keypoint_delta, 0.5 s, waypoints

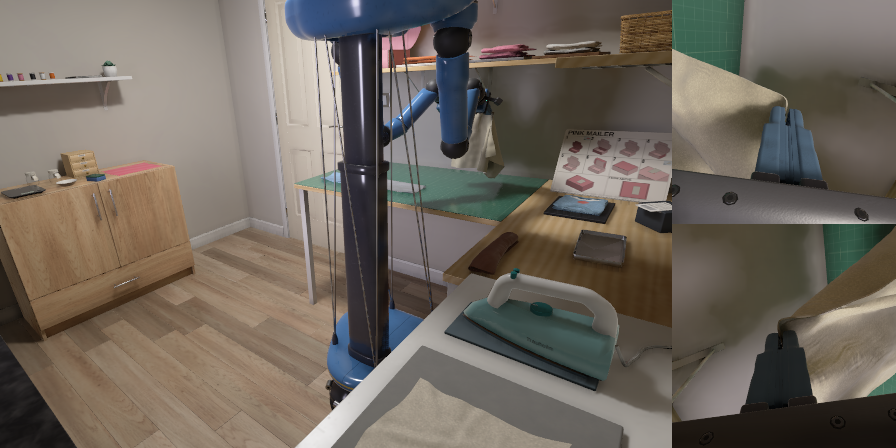R 668 205 1837, 56 51 65, -33 86 -39, 2. L 543 204 1944, 56 51 66, 33 -86 39, 2. Base. Camera 1380, -2 36 93, 100 6 0

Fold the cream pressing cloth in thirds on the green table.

R513541540498510496493516490 L514541540496510496491516490 B500500500
